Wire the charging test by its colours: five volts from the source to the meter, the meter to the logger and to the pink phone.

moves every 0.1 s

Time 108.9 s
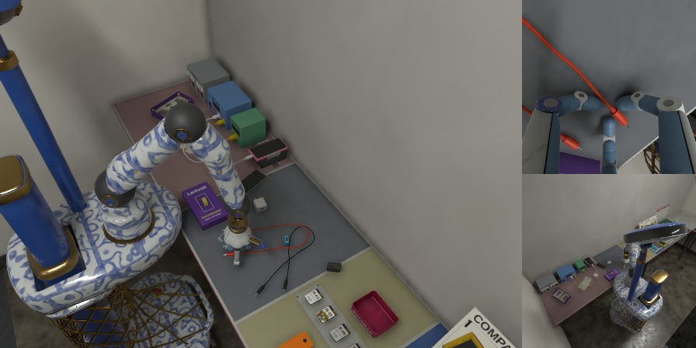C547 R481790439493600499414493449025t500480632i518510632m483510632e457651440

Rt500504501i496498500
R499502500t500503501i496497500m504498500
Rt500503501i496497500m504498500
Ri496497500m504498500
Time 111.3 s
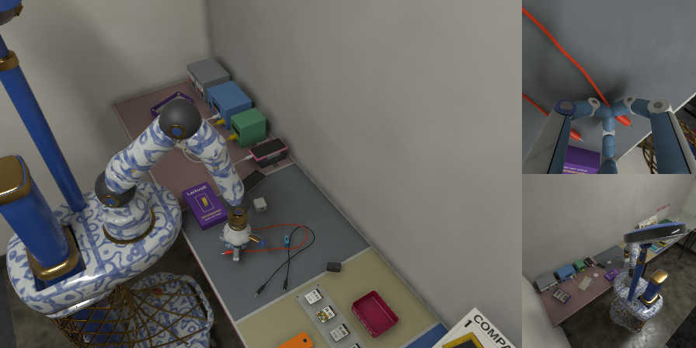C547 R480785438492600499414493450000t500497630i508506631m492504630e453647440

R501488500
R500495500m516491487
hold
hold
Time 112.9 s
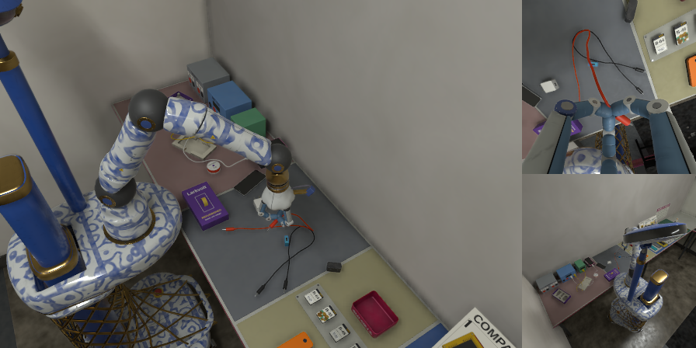C547 R516736436504600501460502408000t500497631i508506631m492504630e440639436

R524463520500477499500
R521463523500477499500
R515462523499477499500
R508460521499477499500
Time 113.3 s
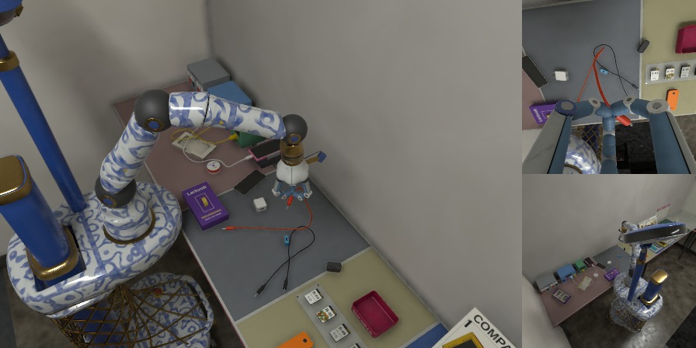C547 R525719446505600502494502400000t500497631i508506631m492504630e442640438

R500457520499477500500
R493456517499477500500
R486458515499477500500e488493500
R481459513499477500500
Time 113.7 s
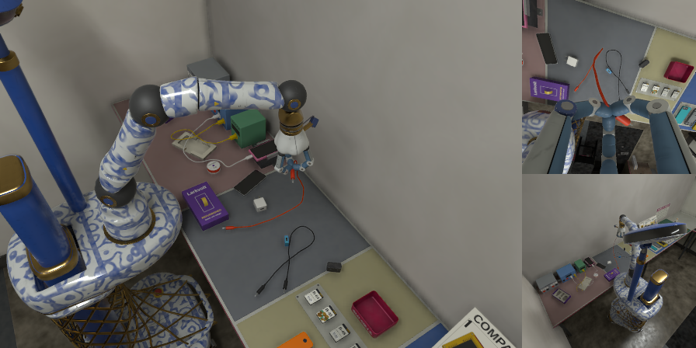C547 R523703453506600502525500403000t500497631i508506631m492504630e438637439

R477461510499477501500
R473461508499477501500
R472460507499477500500
R473459506499478499500
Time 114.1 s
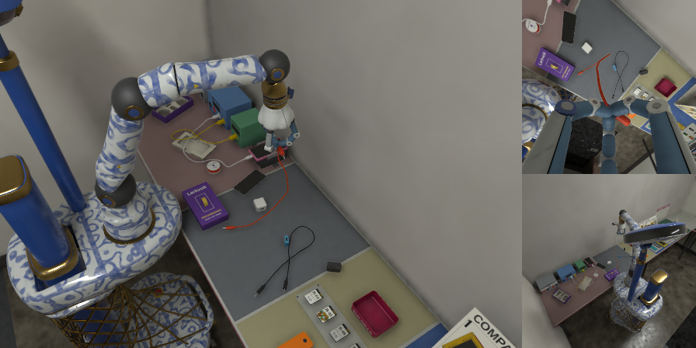C547 R511683457506600502561498421000t500497631i508506631m492504630e428633441

R475457506498479498500
R478455505498479497500
R481452505498480496500
R484451504498481494500
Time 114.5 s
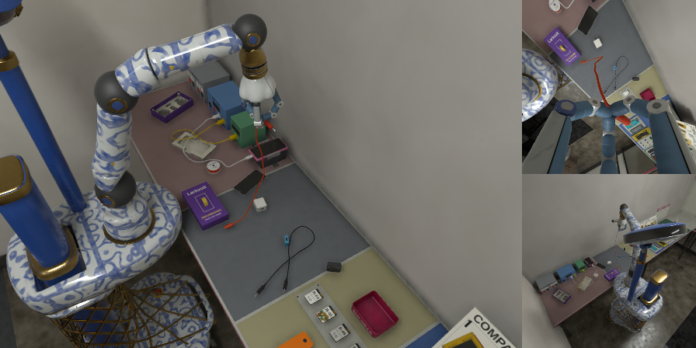C547 R501663460511599502583492444000t500497631i508506631m492504630e420631442

R488450503498482491500
R491450502499484489500t500517485
R495454501499487489500
R498459500499489489500
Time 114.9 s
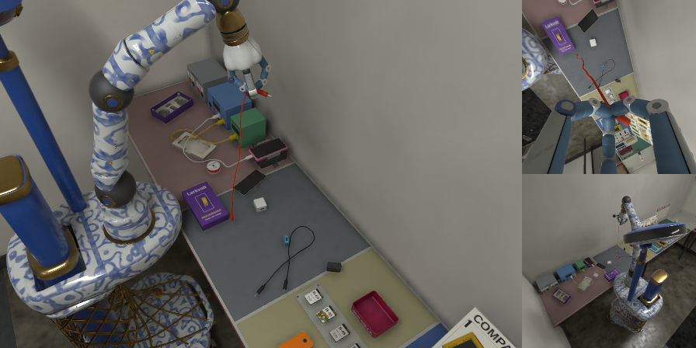C547 R497644461524597504591479464000t500497631i508506631m492504630e418630443

R499467500499492489500
R499474500499495490500i478485476
R500484500500497494500
R501494500
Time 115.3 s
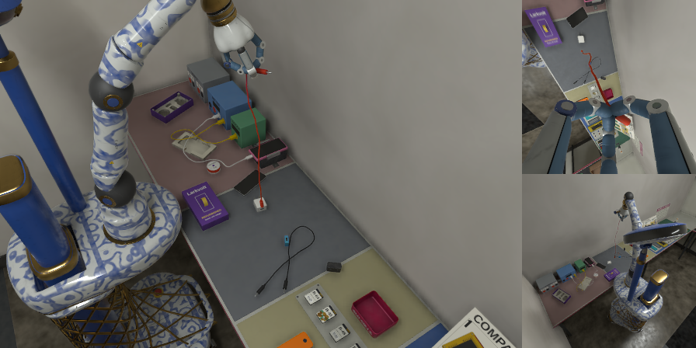C547 R497630461537593506590465475000t500498631i508506631m492504630e418630444

R502499499500500499500t500516487i479486479m521488480
Rt500513490i483488484m517490485
Ri484489485m517491486
R500500500i483489485
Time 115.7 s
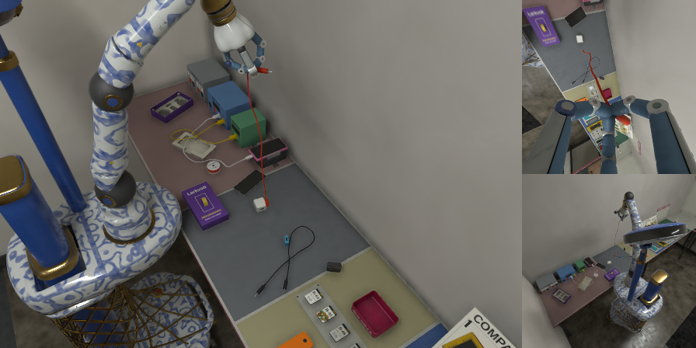C547 R497629461539592506590464476000t500497631i508506631m492504631e418630444

hold
hold
hold
hold
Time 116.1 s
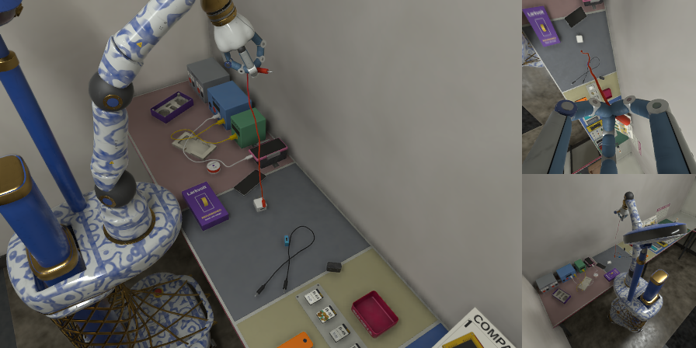C547 R497629461539592506590464475000t500497631i508506632m492504631e418630444

R499499508
R498499516
R497500521
R495500523
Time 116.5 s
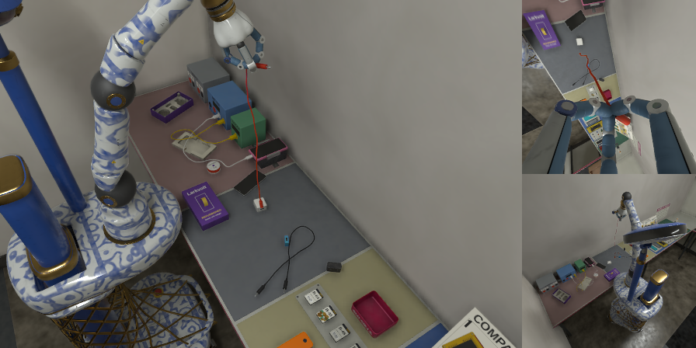C547 R496629466539592506590464475000t500497631i508506632m492504631e418630445

R493499525
R492498528501499500500
R489498531501497500500
R485497533500497500500
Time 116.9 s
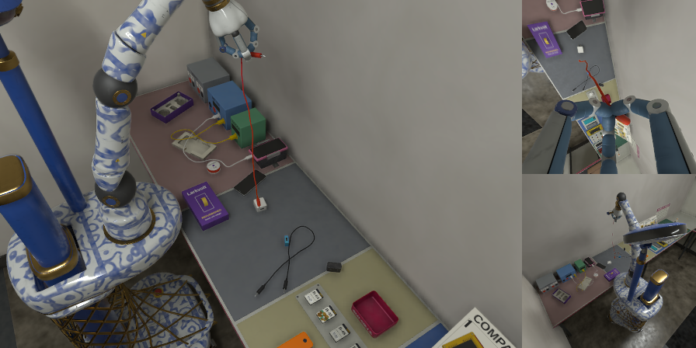C547 R493629477539592507590464476000t500497631i508506632m492504631e419630448

R481497536500496499500
R478498539501496499500
R473498541502495500500
R470499542502494500500t500514489i482488483m518490484
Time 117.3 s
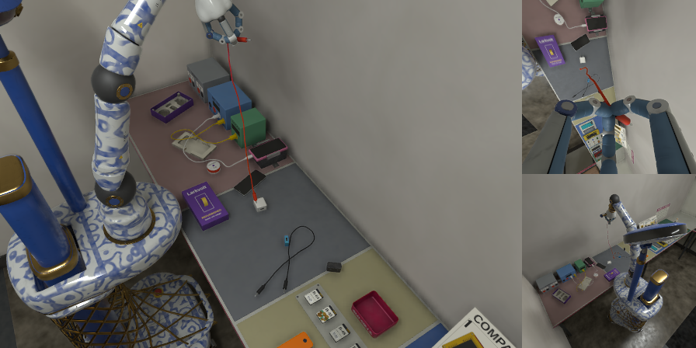C547 R482628495539591510591463482000t500497631i508506632m492504631e417630452

R466501542502494501500
R462502541502494501500t500515487i480487480m520489481
R459503540502494501500t500517485i478485477m522488478
R457503538502494501500t500518484i477485475m523487476
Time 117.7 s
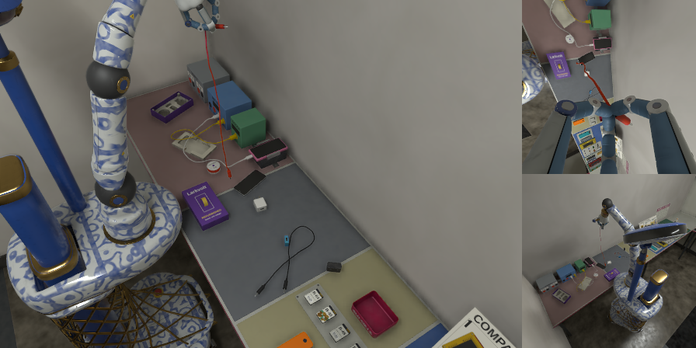C547 R466629513538591515593464489000t500498631i508506632m492504631e413630455

R454503536503493502500
R452503534503492502500t500517485i477486477m522488478
R451503533503492502500t500515488i479487481m519490482
R450503532503492502500t500513490i481488484m516491485
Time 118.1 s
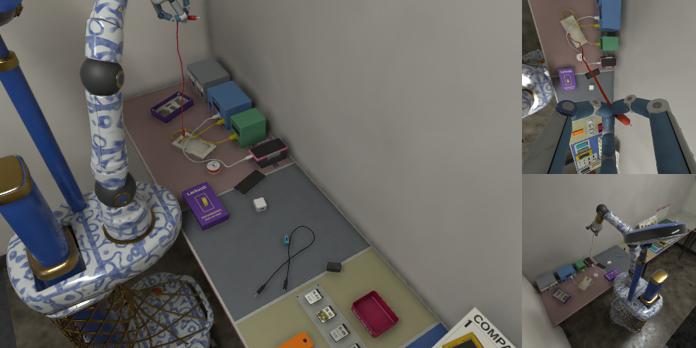C547 R444630528534591522594465498000t500498632i509506632m493503631e409630458

R451504532503492502500t500511492i484489487m514493488e500502510
R452505531504492503500t500509494i487491490m511495491e501502511
R454509532504492503500t500507496i490493493m508496494e499502511
R455513532504491503500t500505497i493495495m505498496e498503512
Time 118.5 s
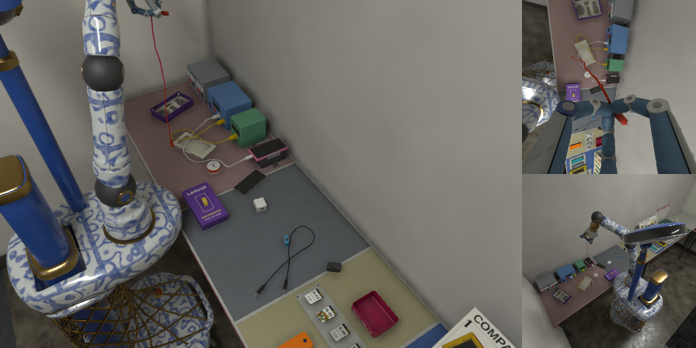C547 R423633542529591530594468508000t500497633i510506634m492503633e408630463

R457518533503491503500t500504497m505498497e499504512
R461523533502491503500t500505496m506497496
R465530533501492503500t500506496i491495494m508497495
R468535533501492503500t500507495i490494493
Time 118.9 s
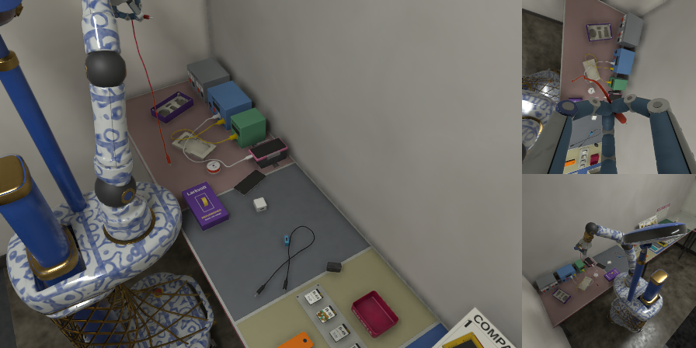C547 R404643556521591535594471519001t500497634i510506634m491504633e408632469

R473539533501491502500m509496494
R478542532501491502500t500507494i489493492m510495493
R483545530501492502500t500508493i488493491
R488548529500492501500m511495492
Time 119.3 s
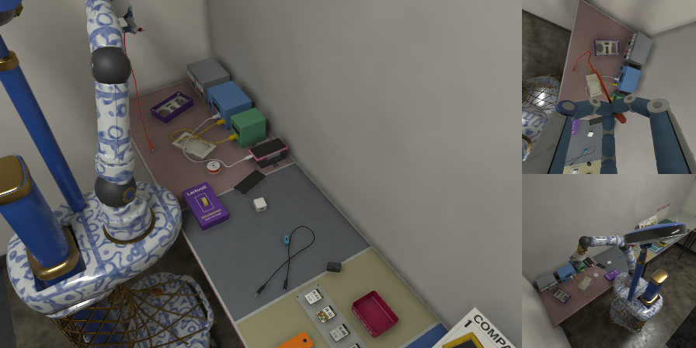C547 R393661569515592537591473530000t500497633i510506634m492504633e409634475

R494552528500492500500t500509493i487492490e513508515
R499555527500492501500m512494491
R503555524500493501500t500510492i486491489m513494490
R506556523499493500500i485491488m513493490
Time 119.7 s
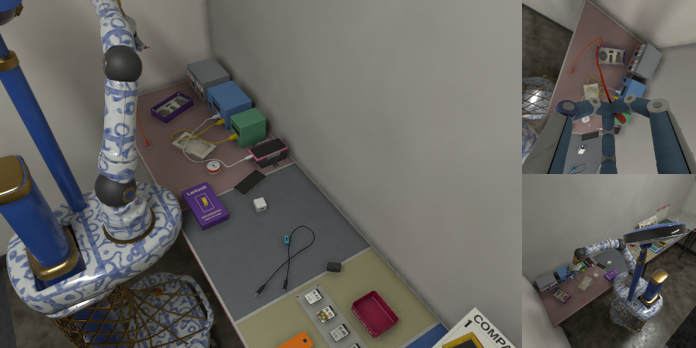C547 R391685580510592538588473540000t500497633i510506634m492504633e414638482

R510557522499493500500t500511491i485491487m514493489
R515557520499493500500i484490487
R520555517499493500500t500512490i483490486m515493488e520517516
R524555515499493500500i483489485m516492487e522519516
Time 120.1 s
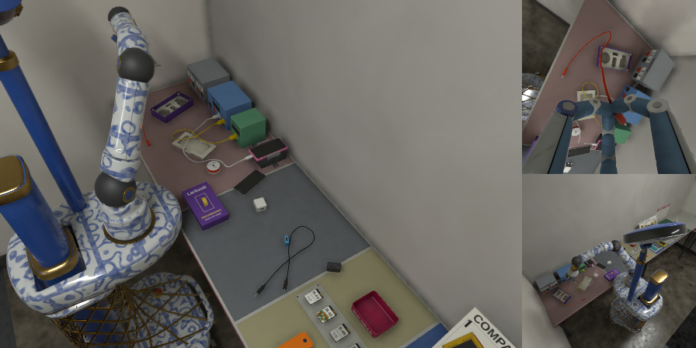C547 R394706588507593537583474549000t500497633i510506634m492503633e420645490

R526555514499494500500t500513489i482489484m516492486e522520516
R526555512499494499500m517491486e521522516
R527555512499494500500i481488483m517491485
R527555511499494500500t500514488m518491484
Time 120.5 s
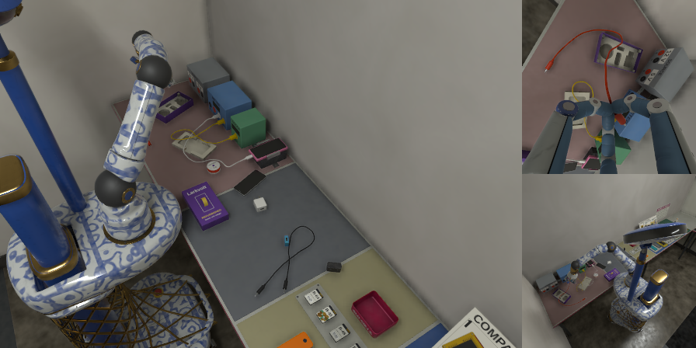C547 R406733595504593535578475558000t500497633i510507634m492503632e429655498

R527555511499495500500i480488482
R525554511499495500500t500515487i479487481m519490483
R525555511499495500500i479487480m520490482
R525554510499495500500t500516486m520490481e516537516
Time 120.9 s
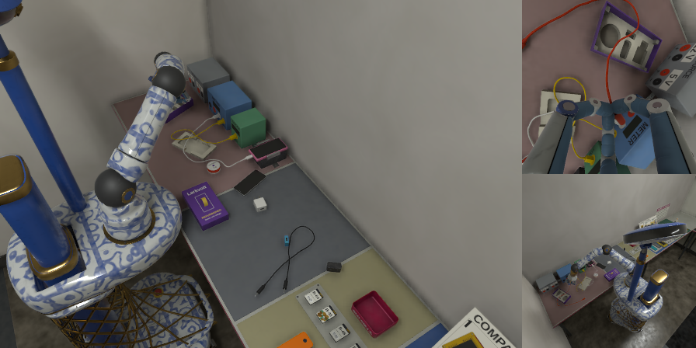C547 R417757600501594533573477564000t500498633i510507634m492503632e436669506

R522549510499496500500i478486479m521489481e514538514
R521543509499497500500t500516485i477486478m521489480e511535512
R520533509499498500500t500517485i477485477m522489479
R519522509t500517484m522488478
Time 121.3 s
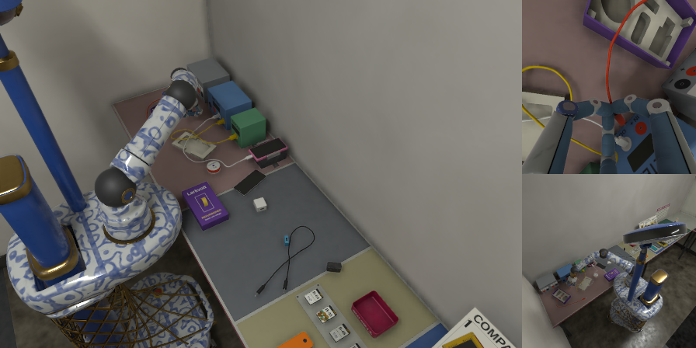C547 R425774604499595531570478568000t500498633i510507634m492503632e441684512

R517514509500499500500i476485476m523488478
R516509509
R515505508t500515487i479487481m519490483
R512503507
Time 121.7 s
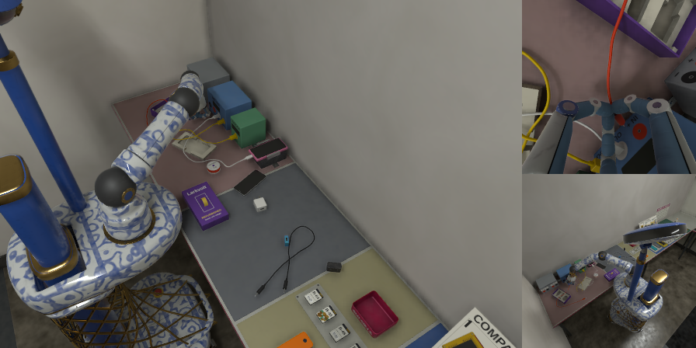C547 R433781609498595531569479569000t500498633i510507634m492503632e442692514

R507501504
R503500502
hold
hold
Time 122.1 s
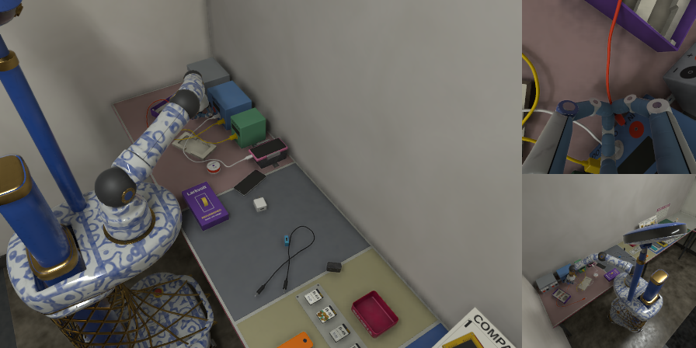C547 R435781610498595531569479569000t500498633i510507634m492503632e442694514

hold
R503500500502493494500
R506501500504485489500
R506501500504483488500
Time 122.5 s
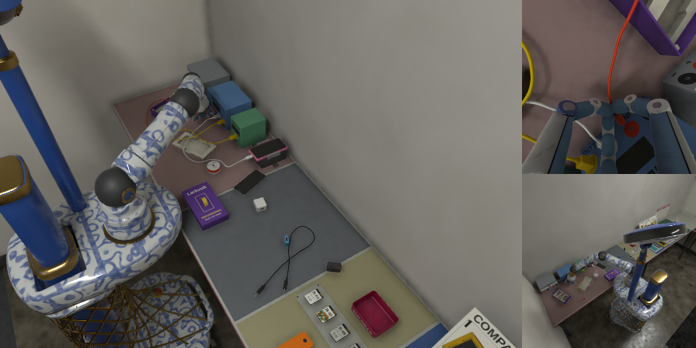C547 R436781610503594535556469577000t500498633i510507634m492503632e442692514

R506500500504486489500
R503500500502491493500
R502499500501496496500
hold
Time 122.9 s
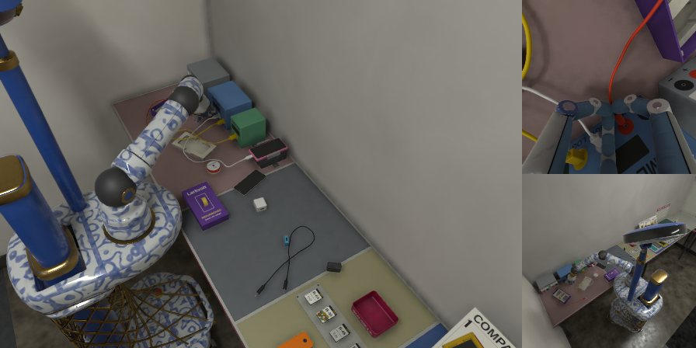C547 R438781611508592539544462582000t500498633i510507634m492503632e442689513

R500500500500500500500
hold
hold
hold
R500499500500499500500
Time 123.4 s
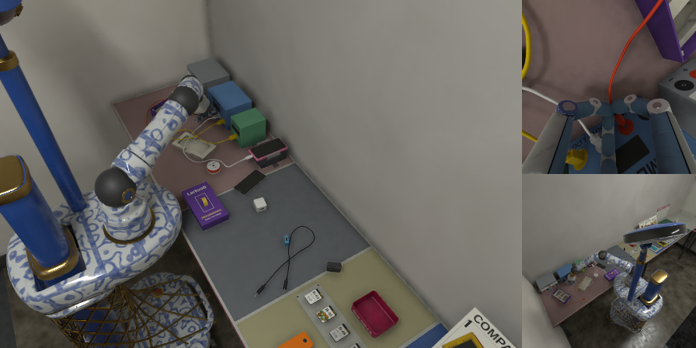C547 R438782611507592539544462582000t500498633i510507634m492503632e442690513

R500499501500498501500
R502500501
R504500502
R504500502
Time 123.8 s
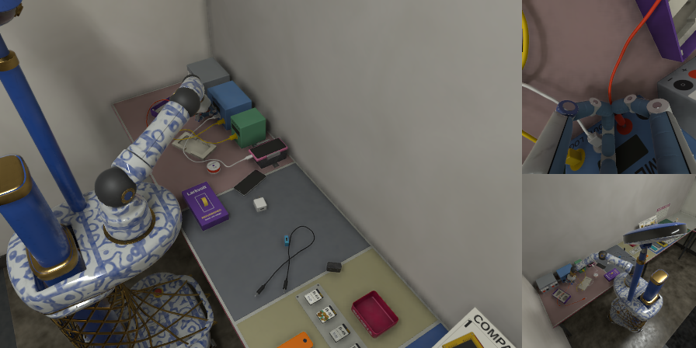C547 R439782611506592539543463582000t500498633i510507634m492503632e442691513

R503500502
R503500501t500516486i478486479m521490481
Rt500518484i476485476m523489478
Rt500519482i474484473m524488475
Rt500520481i473483471m525487473
hold
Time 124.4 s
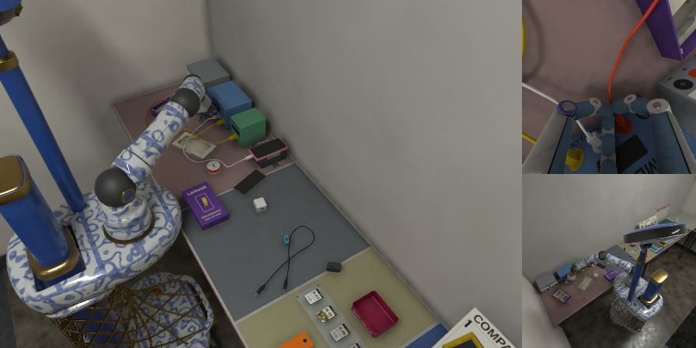C547 R439782612506592539543463582000t500498633i509507634m492503632e442691513

R500500499
R498500498e502501500
R496500497
R496500497t500517485i477485477m522489479
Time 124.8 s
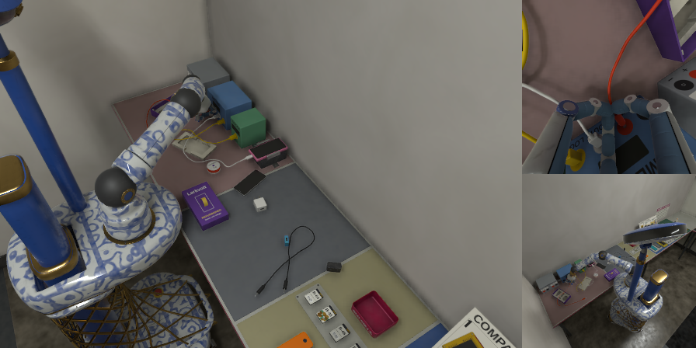C547 R438782611506592539543463582000t500498633i509507633m492503632e443691513

R497499498t500515487i479487481m519490482
hold
R500500500
hold
hold
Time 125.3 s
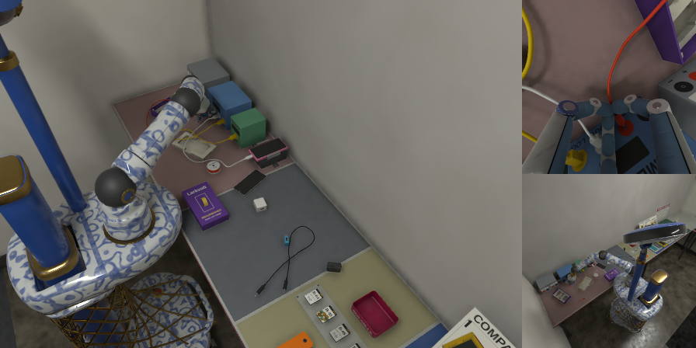C547 R438782611506592539543463582000t500498633i509507634m492503632e443691512

R500499501499500500500
R500498501
R501499501499500501500
R503500502
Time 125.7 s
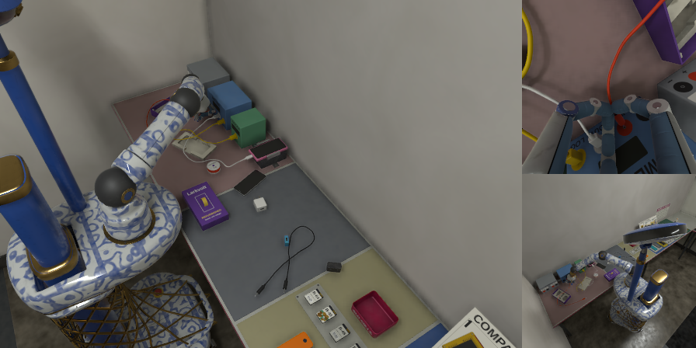C547 R438781611506592538543464583000t500498633i509507634m492503632e443691513

R504501502
R504500502
hold
Rt500516486i478486479m521490481
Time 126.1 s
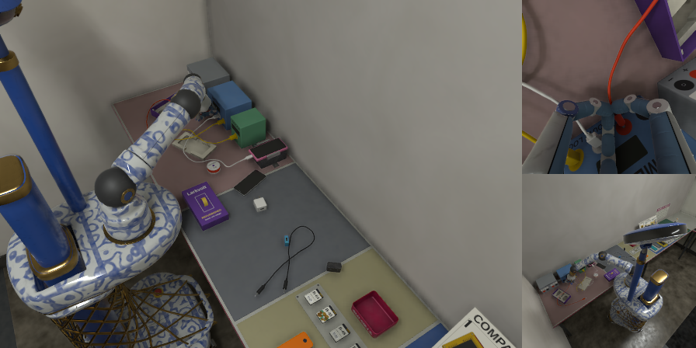C547 R439782612505593537543464583000t500498633i509507634m492503632e443693513

Rt500518484i476485476m523489478
Rt500519482i474484473m525487475
Rt500520481i473483471m525487473
R500500500
R498499498
R496499497
R496500498t500517484i477485476m522489478
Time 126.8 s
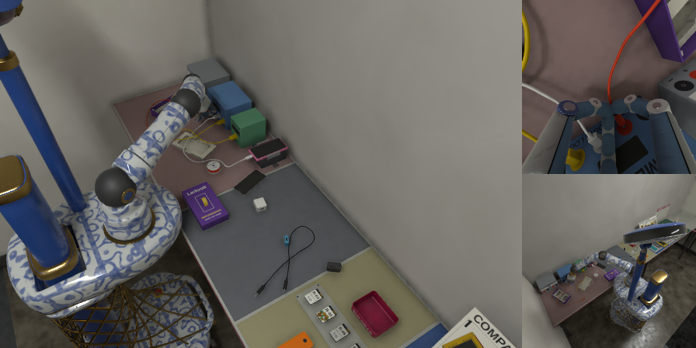C547 R438781611505593537543464583000t500498633i509507634m492503632e443692513

R497500499t500515487i479487481m520490483
hold
Rm520490482
hold
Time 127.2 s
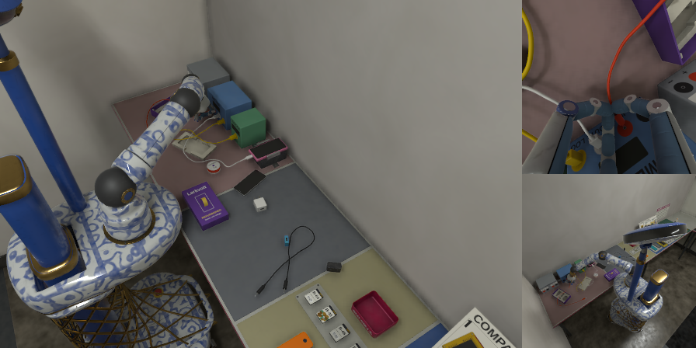C547 R437781611505593537543464583000t500498633i509507634m492503633e442691513

hold
R501500500500500499500
R502501501501500499500
R503501502
R504501502
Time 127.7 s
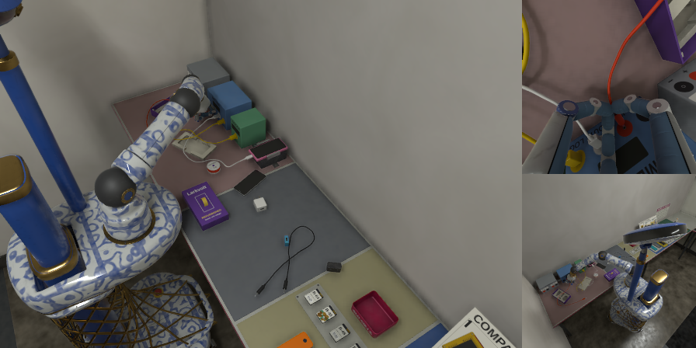C547 R438782611506592538543463583000t500498633i509507634m492503633e442692513

R504500502
R504500502
Rt500516486i478486479m521490481
Rt500518484i476485476m523489478
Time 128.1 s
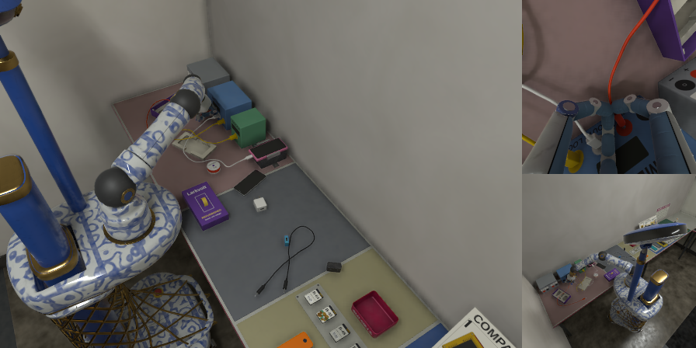C547 R439782612506592538543463583000t500498633i509507634m492503633e442693513

Rt500520481i474484472m525487474
Ri473483471m526487473
hold
R501499500
R499499499
R498499498
R497500498t500519482i475484473m524488475
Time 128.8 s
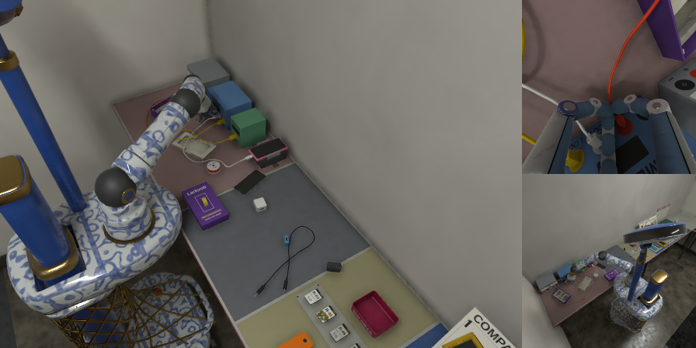C547 R439782611506592538543463582000t500498633i509507634m492503633e442692513

Rt500516486i478486479m521490481
R499500499t500515487i479487481m520490482
hold
hold
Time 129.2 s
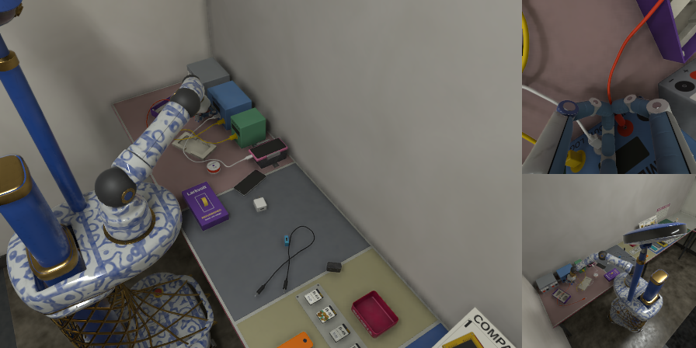C547 R438782611506592538543463582000t500498633i509507634m492503633e442691513

R497498500499502501500
R495497499499503502500
R498498500
R502500501
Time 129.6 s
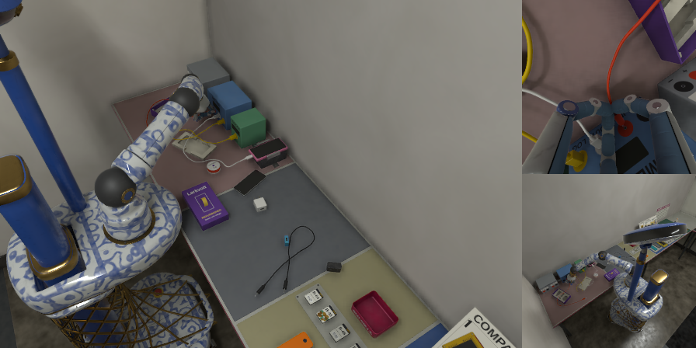C547 R437781611505593537546465582000t500498633i509507634m492503633e442691513

R504500502
R504500502
Ri479487480
Rt500517484i477486477m522489479
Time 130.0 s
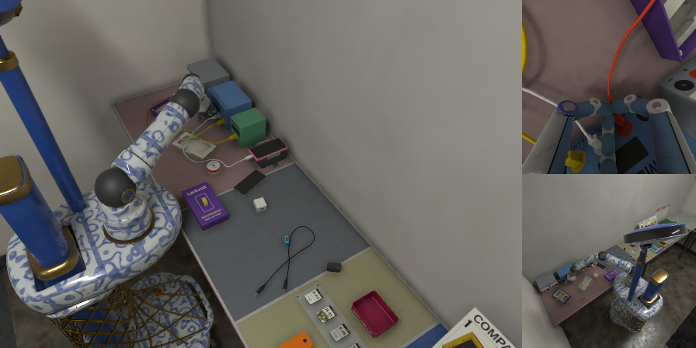C547 R438782611505593537546465582000t500498633i509507634m492503633e442692513

Rt500519483i475484474m524488476
Rt500520480i473483470m526487472
hold
R501499500
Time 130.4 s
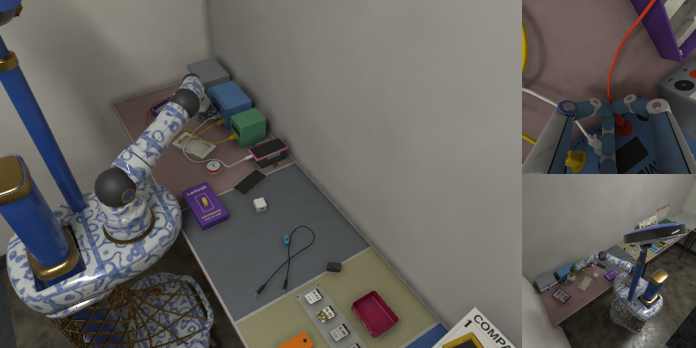C547 R438782611505593537546465582000t500498633i509507634m492503633e442692513

R500499499i473483471
R498499499
R497499498t500519482i475484473m524488475
Rt500516486i478486479m521490481
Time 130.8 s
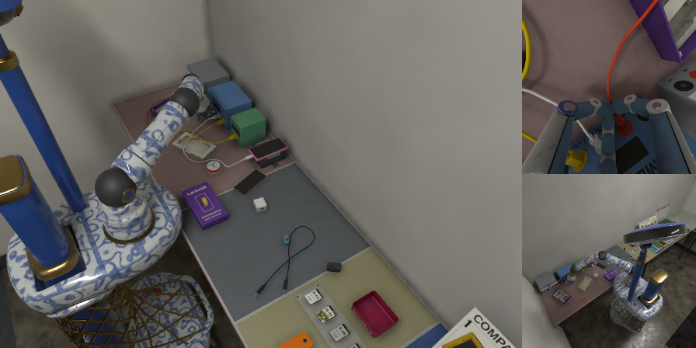C547 R437781611505593537546465582000t500498633i509507634m492503633e442691513

Rt500515487i479487480m520490482
R500500500
hold
hold
R501500501500498498500
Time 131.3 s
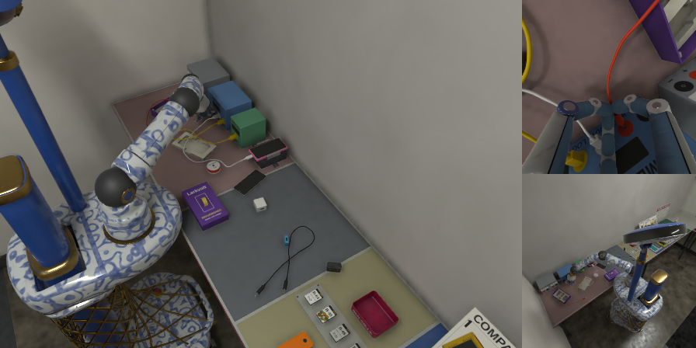C547 R437781611505593537546465582000t500498633i509507634m492503633e442691513

R502500501501497497500
R503500501501498498500
R504500502
R504500502
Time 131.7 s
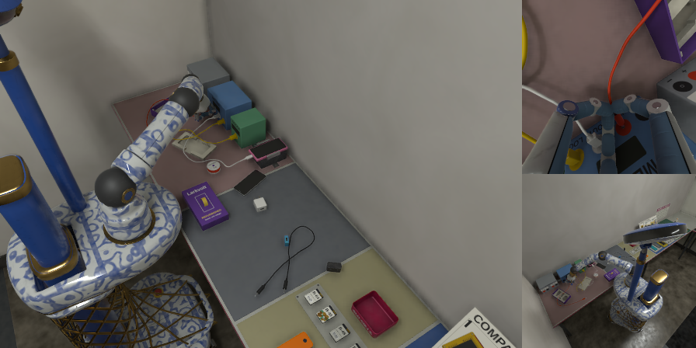C547 R438782612507592538542463583000t500498633i509507634m492503633e442691513

R504500502
Rt500516486i478486479m521490481
Rt500518483i476485475m523489477
Rt500520481i474484472m525487474
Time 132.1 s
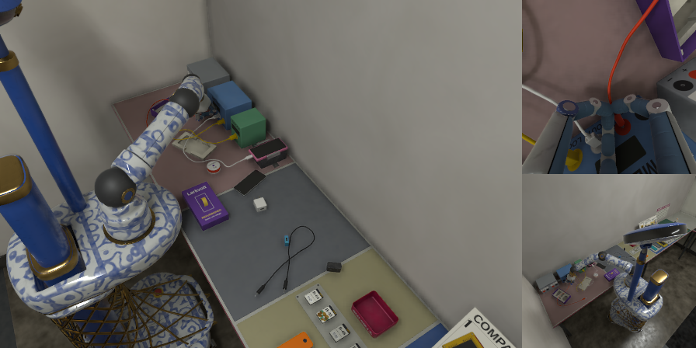C547 R439782612507592538542463583000t500498633i509506634m492503633e442692514

Rt500520480i473483470m526487472
R502500501500500499500m526487473
R504499501502503495500
R506498502504506491500i473483471
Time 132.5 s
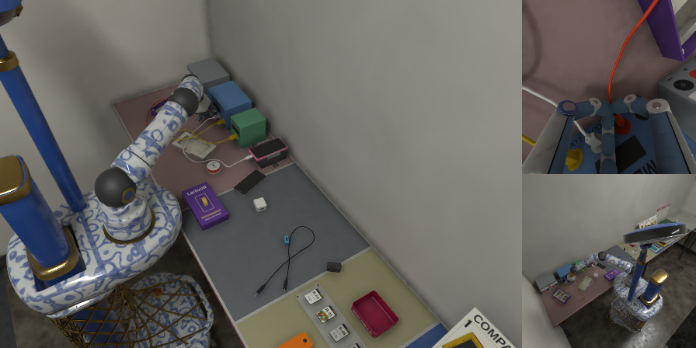C547 R439782612510592539542461582000t500498633i510506634m492503633e440691514

R508498503505508489500e483488506
R510498505505508489500
R512498506503505493500
R515498506
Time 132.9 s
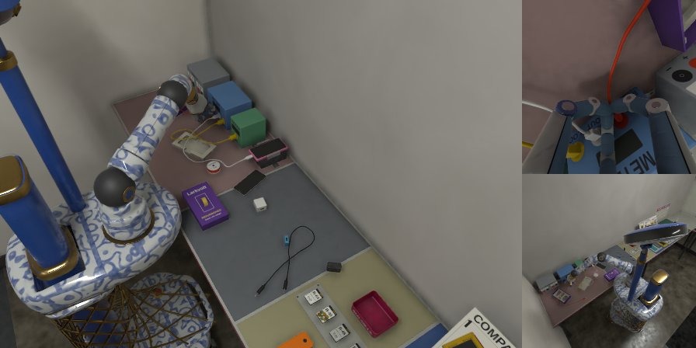C547 R440782613525587543543450575000t500496633i510505634m492501633e433687517

R515498505501501499500i473485471
R515499505
hold
hold
R515499505
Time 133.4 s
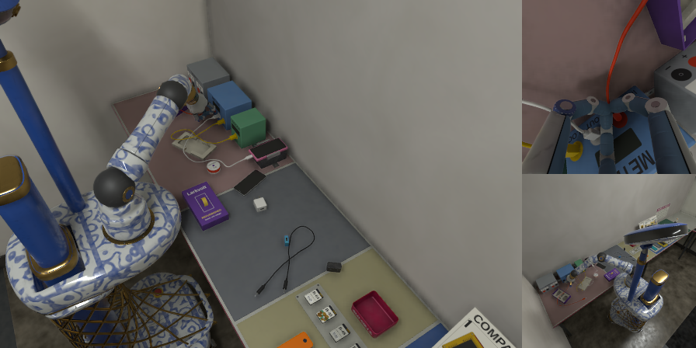C547 R440781613526587543543450575000t500495633i510504633m492500632e433687517

R517499505
R518499504
R519499504
hold
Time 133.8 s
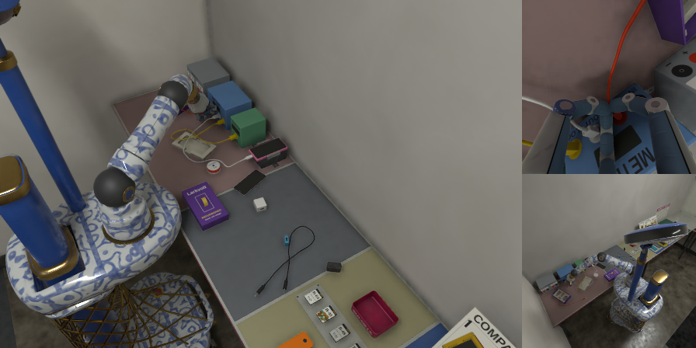C547 R442781614526587543543450575000t500495633i510503633m492500632e434687516

hold
hold
hold
hold
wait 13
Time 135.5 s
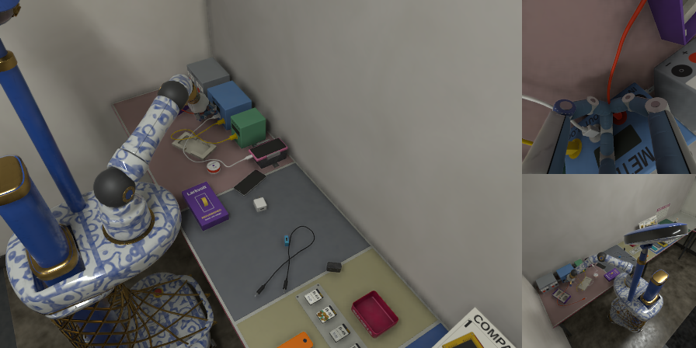C547 R442781614526586543543450575000t500495633i510503633m492500632e434687516

R515502505501502498500
R516502505501503497500
R517502506501503497500
R517502506502503497500
